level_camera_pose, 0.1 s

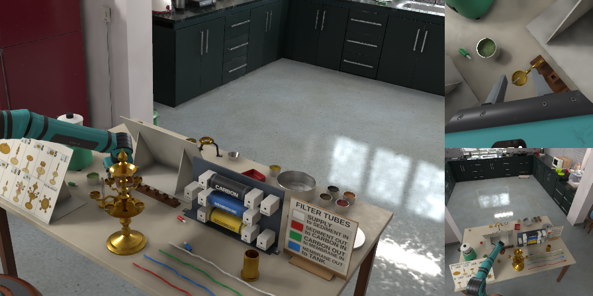R -392 1087 1811, -21 85 48, 88 -5 48, 51. Base. Camera 1173, 2 46 89, 100 -5 0
R402772703479585548588495548051 B500500500

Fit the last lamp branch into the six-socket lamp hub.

R402776703
